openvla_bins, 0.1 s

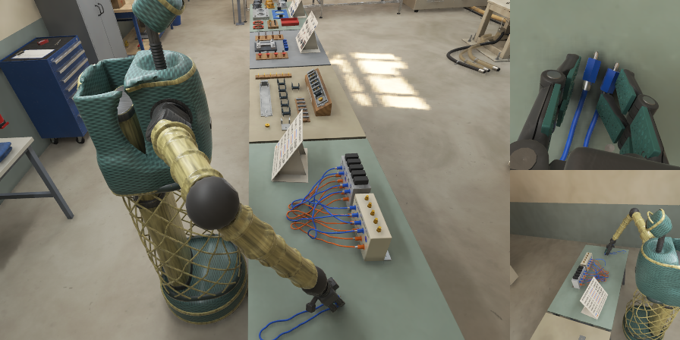R 282 467 1152, 45 54 71, 44 56 -70, 41. Base. Camera 1141, -5 -76 -65

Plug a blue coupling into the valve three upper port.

128 129 128 122 118 140 86 128 128 128
